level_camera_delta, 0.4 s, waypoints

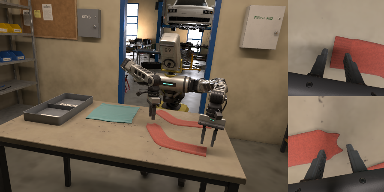R 74 446 1077, 1 100 -4, -22 4 97, 44. L 314 447 804, -15 96 -26, -93 -5 35, 33. Base. Camera 1318, 2 29 96, 100 -6 0

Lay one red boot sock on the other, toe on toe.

R500536500500500500500 L499534501 B500500500
